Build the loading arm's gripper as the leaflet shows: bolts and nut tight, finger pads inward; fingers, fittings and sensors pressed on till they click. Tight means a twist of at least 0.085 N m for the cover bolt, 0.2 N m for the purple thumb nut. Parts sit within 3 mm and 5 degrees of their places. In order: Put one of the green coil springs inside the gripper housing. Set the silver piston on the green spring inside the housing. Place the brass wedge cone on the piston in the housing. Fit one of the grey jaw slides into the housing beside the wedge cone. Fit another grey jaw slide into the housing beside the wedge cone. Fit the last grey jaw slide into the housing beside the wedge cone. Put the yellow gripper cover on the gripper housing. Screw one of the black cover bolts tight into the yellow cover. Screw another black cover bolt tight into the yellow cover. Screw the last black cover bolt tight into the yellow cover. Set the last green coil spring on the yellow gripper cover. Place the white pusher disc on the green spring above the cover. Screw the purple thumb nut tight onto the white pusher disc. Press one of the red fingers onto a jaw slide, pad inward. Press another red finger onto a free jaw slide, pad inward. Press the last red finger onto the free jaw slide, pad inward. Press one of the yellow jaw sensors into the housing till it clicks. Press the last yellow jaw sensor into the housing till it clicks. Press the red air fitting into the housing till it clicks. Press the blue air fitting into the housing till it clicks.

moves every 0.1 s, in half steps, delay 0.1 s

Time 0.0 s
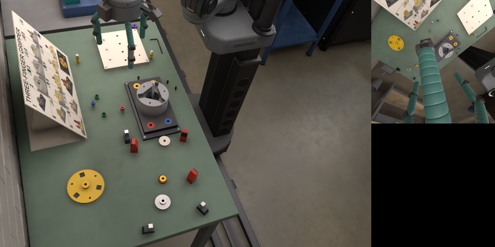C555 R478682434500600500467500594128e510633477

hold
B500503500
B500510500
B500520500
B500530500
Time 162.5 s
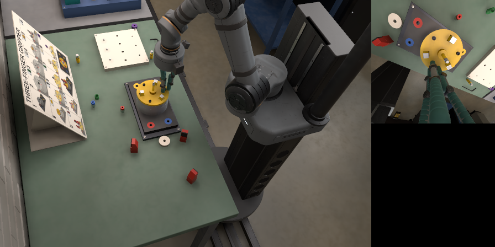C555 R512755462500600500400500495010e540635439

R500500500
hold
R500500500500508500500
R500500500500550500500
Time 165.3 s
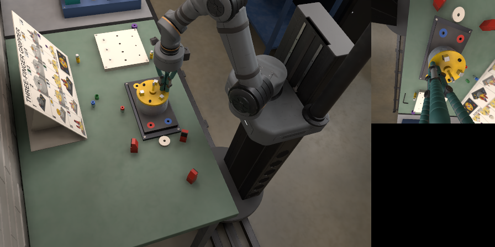C555 R512755462500600500460500408007e541636438

R500500500500526500500
hold
R500502500500490500500
R500500500500448500500
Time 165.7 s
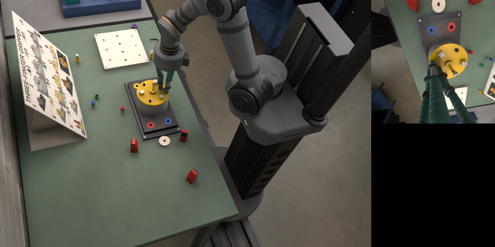C555 R512755462500600500442500419016e541636438

R500500500500406500500e505502497
R500500500500386500500
R502500499500380500500
R500500500500380500500
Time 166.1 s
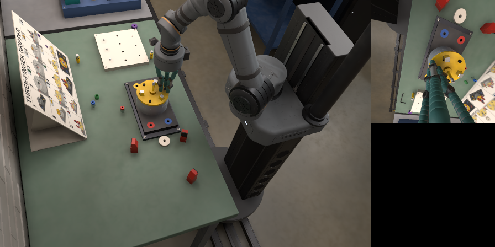C555 R512755462500600500507500400016e542637438

R498500501500378500500
R500500500500380500500
R500500500500380500500
R500500500500382500500
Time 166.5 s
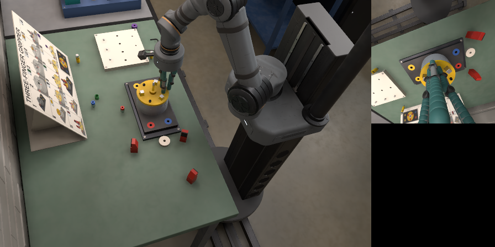C555 R512755462500600500576500435016e541636439

R500500500500382500500
R500500500500380500500e503500498
R500500500500380500500
R500500500500380500500
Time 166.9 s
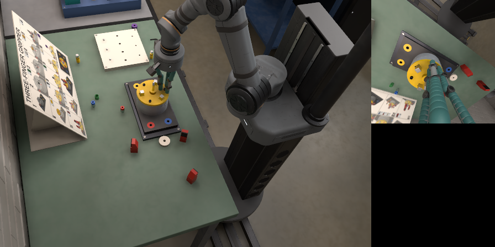C555 R512755462500600500598500519016e541636439

R500500500500380500500
R500500500500382500500
R500500500500380500500
R500500500500380500500
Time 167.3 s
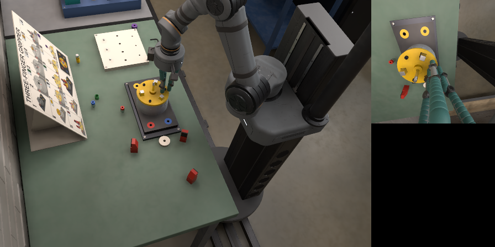C555 R512755462500600500547500588016e541636439

R500500500502380499500e500506500
R500500500502380499500
R502500499500380500500
R500500500500380500500
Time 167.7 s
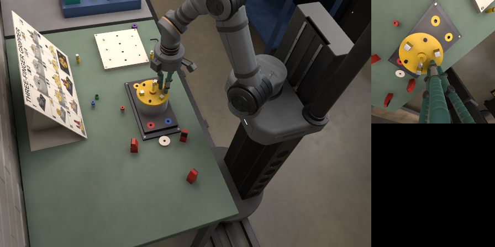C555 R512755462500600500460500592016e541636439

R498500501502380499500
R500500500502382499500
R500500500500382500500
R500500500500380500500
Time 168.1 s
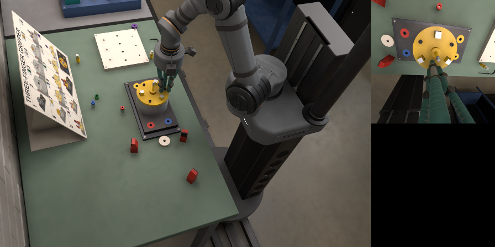C555 R512755462500600500404500526016e540635439

R500500500500388500500
R500500500500430500500
R500500500500474500500
hold
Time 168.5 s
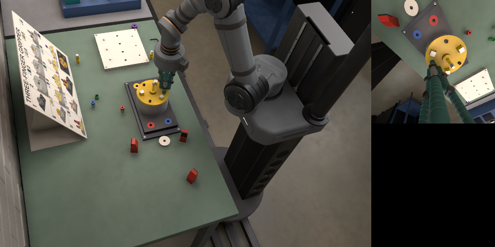C555 R512755462500600500411500454016e540635440

hold
R500500500500502500483
hold
hold
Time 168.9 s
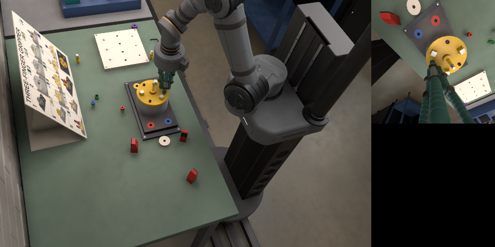C555 R512755462500600500412500452014e540635440

hold
R500500500
hold
R500500500500508500500
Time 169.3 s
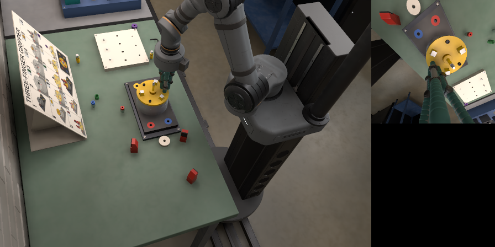C555 R512755462500600500412500452009e540635440

R500500500500548500500e507508496
R500500500500594500500
R500500500500614500500
R500500500500620500500
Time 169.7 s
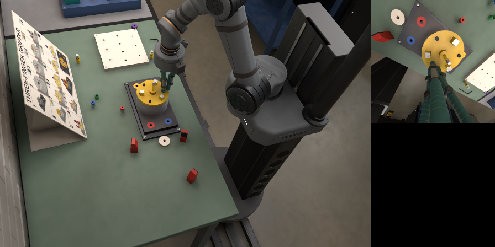C555 R512755462500600500400500497009e541636439

R500500500500620500500
R500500500498620501500
R500500500498620501500
R500500500498618501500
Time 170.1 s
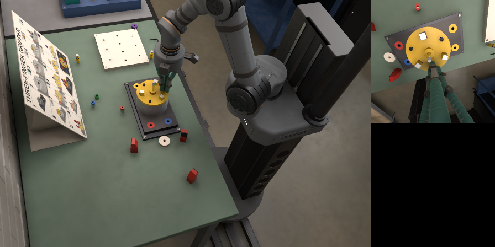C555 R512755462500600500436500577009e541636439

R500500500500618500500
R500500500500620500500
R500500500498620501500
R500500500498620501500
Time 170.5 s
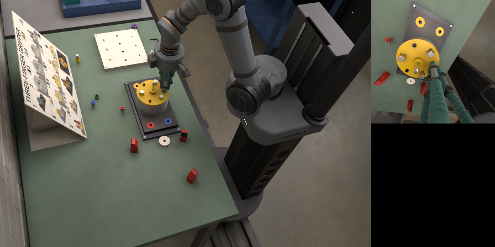C555 R512755462500600501519499598009e541636439

R500500500498620501500
R500500500500620500500e505506497
R500500500500620500500
R500500500500620500500
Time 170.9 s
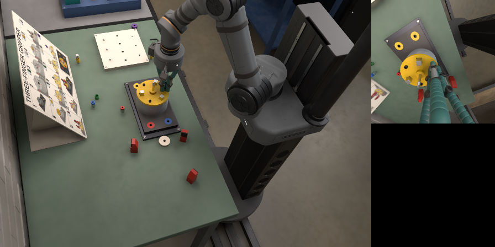C555 R512755462500600500593500536009e541636439

R500500500500620500500
R500500500500620500500
R500500500500620500500
R500500500500620500500
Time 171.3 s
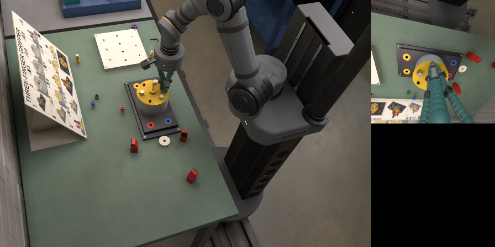C555 R512755462500600500592500460009e541636439

R500500500500622500500
R500500500500620500500
R500500500500618500500
R500500500500620500500
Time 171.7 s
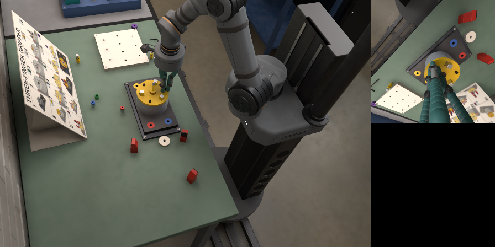C555 R512755462500600500515500401009e541636439

R500500500500620500500e505508497
R500500500500610500514
R500500500500568500508
R500502500500526500500
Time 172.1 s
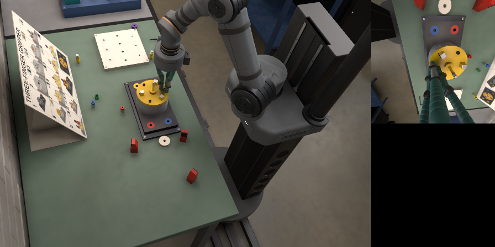C555 R512755462500600500446500416014e542637438

hold
R500500500500490500500
R500498500500448500500
R500500500500406500500
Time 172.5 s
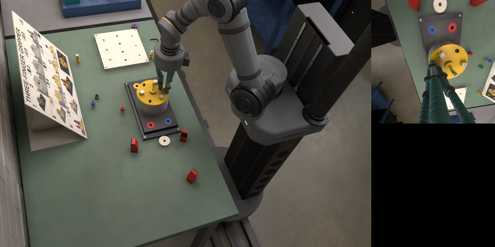C555 R512755462500600500448500415017e542637438

R500500500500386500500
R500500500500380500500
R500500500500380500500
R500500500500380500500
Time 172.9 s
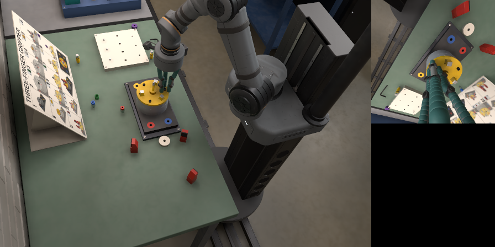C555 R512755462500600500541500409017e541637439

R500500500500382500500
R500500500500380500500
R500500500500380500500
R500500500500382500500e503502498
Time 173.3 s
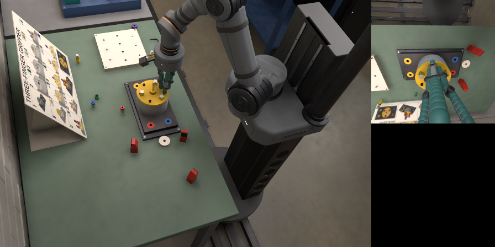C555 R512755462500600500593500464017e541636439

R500500500500380500500
R502500499500380500500
R500500500500380500500
R498500501500382500500
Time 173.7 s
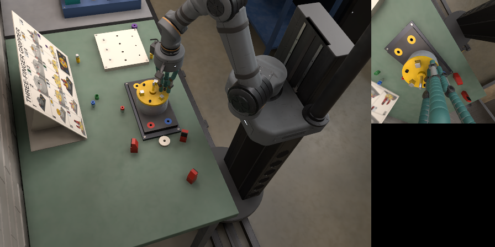C555 R512755462500600500586500551017e541636439

R500500500500382500500
R500500500500380500500
R500500500500380500500
R500500500500380500500
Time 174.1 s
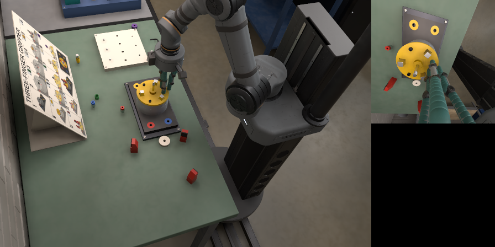C555 R512755462500600500515500599017e541636439

R500500500500380500500e505500497
R500500500502382499500
R500500500502382499500
R500500500500380500500
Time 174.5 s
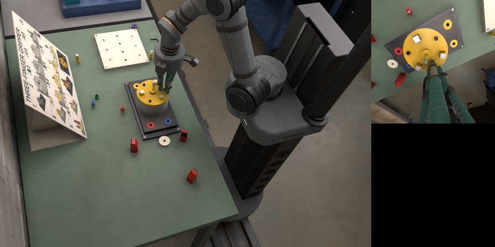C555 R512755462500600500424500565017e541636439

R499502503500380500500
R500500500500378500500
R502500499500380500500
R500500500500388500500
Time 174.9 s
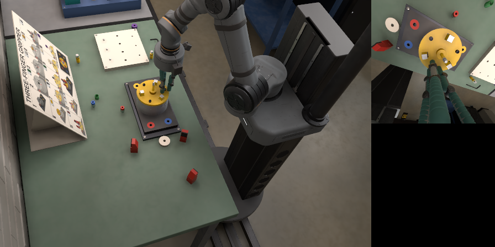C555 R512755462500600500402500481017e540635439

R500500500502430499500
R500500500
R500500500500496500500
hold
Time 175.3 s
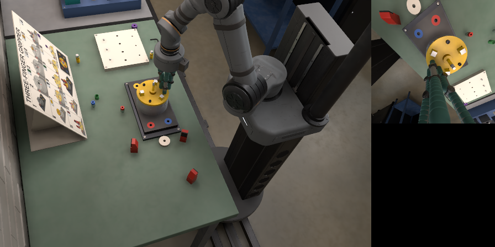C555 R512755462500600500412500452017e540635439

hold
R500500500500502500483
hold
hold
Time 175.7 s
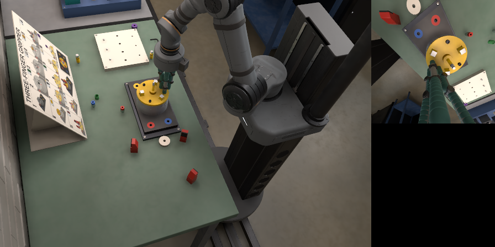C555 R512755462500600500412500452010e540635440

hold
hold
hold
R500500500500508500500
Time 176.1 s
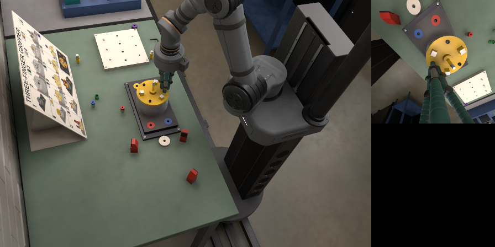C555 R512755462500600500412500452008e540635440

R500500500500550500500
R500500500500594500500
R500500500500614500500e507506496
R500500500500620500500
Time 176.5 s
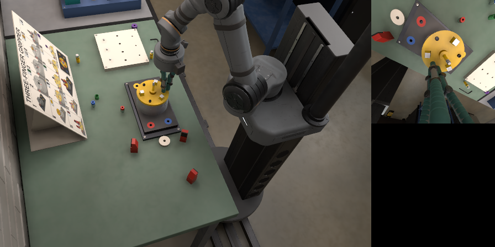C555 R512755462500600500400500497007e540635439

R500500500498620501500
R500500500498620501500
R500500500500620500500
R500500500500620500500
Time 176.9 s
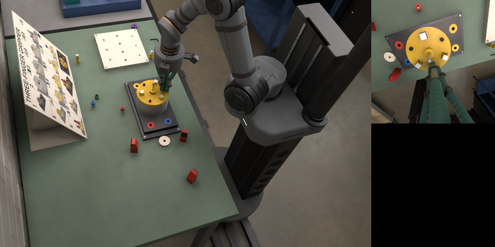C555 R512755462500600500444500583007e541636439

R500500500498620501500
R500500500498620501500
R500500500500620500500
R500500500500618500500
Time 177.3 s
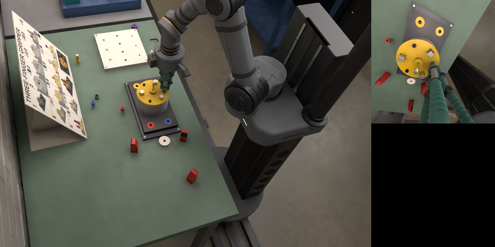C555 R512755462500600500520500598007e541636439

R500500500500618500500
R500500500500620500500
R500500500500620500500
R500500500500622500500
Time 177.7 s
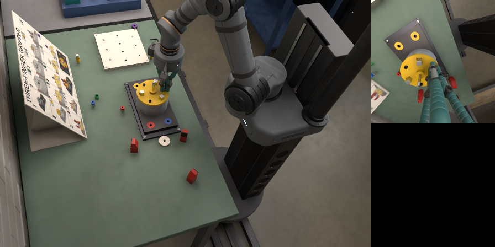C555 R512755462501600500593499536007e540636439

R500500500501620502500
R500500500501622502500
R500500500500620500500
R500500500498622501500
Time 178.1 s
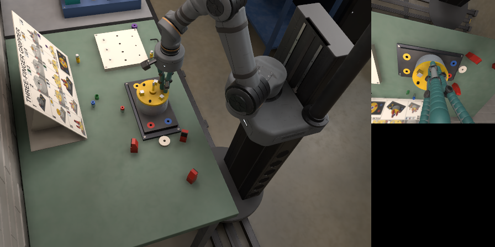C555 R512755462500600500592500460009e541636439

R500500500498622501500
R500500500500622500500
R500500500499622498500
R500500500499620498500e505504497
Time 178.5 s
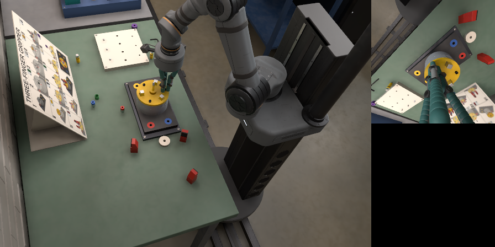C555 R512755462500600500526500403008e541636439

R500500500500622500500
R500500500500612500500
R500500500500572500500
hold
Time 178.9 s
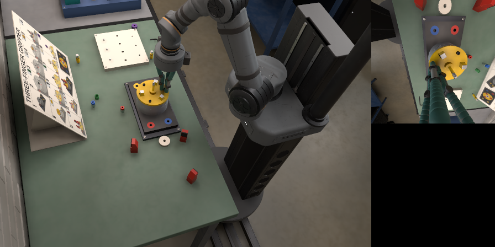C555 R512755462500600500446500416008e542637438

R500500500500504500500
hold
R500500500500500500514
R500500500500500500509
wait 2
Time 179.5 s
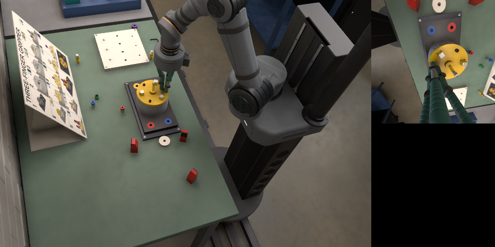C555 R512755462500600500442500418007e542637438

hold
hold
R500498500
R500484500
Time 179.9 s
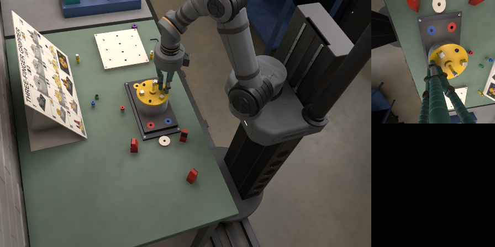C555 R512755462500600500442500418016e542637438

R500462500
R497428499
R491404501500498500515
R471416502500494500500
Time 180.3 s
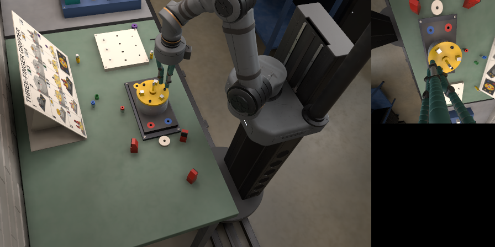C555 R511744462499600500442500418017e546633435

R446448500499488498500
R415496503499480498500
R394534504499476498500
R386556502500474500500
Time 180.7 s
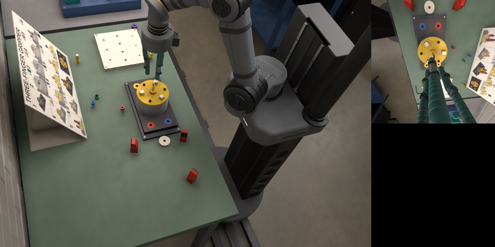C555 R495738463501600500454501411031e537635436

R384560503499472503500
R384560503499472503500
R383562504499472503500
R382564502499472503500
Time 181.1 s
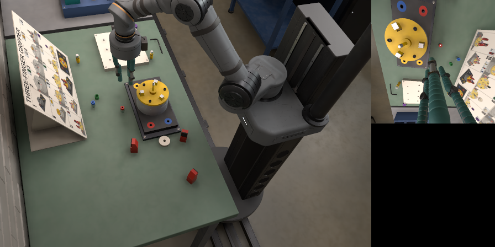C555 R474749464502600500470501405031e521644441

R384566503500474504500
R403574503500478504500
R426580501499482505500
R458568500499490505500
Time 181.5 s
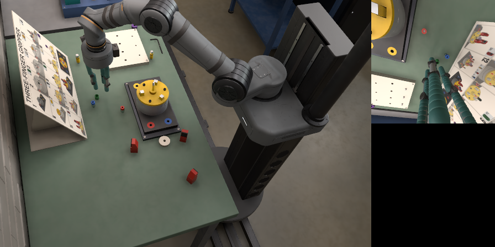C555 R451764465502600500487501401031e501661447

R483548499500496504500
R496524498
R499508498
hold
